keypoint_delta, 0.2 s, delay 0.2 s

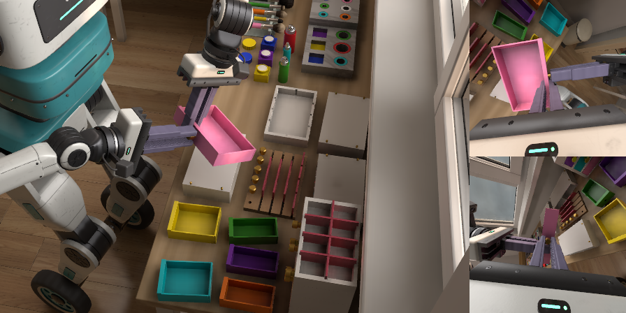R -94 881 803, 75 43 51, -35 90 -24, 15. L -91 890 836, -35 91 -24, -75 -42 -50, 9. Base. Camera 1090, 0 76 65, 100 0 0

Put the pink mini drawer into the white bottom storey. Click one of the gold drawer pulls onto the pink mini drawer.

R499499500505486504495514496 L501501501506503505493496496 B500500500
